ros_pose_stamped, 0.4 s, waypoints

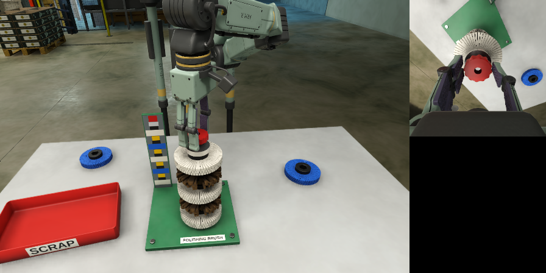R 656 -426 272, 0 0 -100, -41 91 0, 52. Base. Camera 1049 -675 563, -69 47 -54, 58 82 -3
pose: {position: {x: 0.6564, y: -0.4262, z: 0.2724}, orientation: {x: 0.212, y: -0.977, z: -0.001, w: 0.001}}
gripper: {position: 0.0524}
base: {forward: 0.0000, left: 0.0000, turn_left: 0.000}

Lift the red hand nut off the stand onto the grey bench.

pose: {position: {x: 0.6566, y: -0.4258, z: 0.2714}, orientation: {x: -0.210, y: -0.978, z: 0.000, w: 0.000}}
base: {forward: -0.0001, left: 0.0001, turn_left: 0.000}
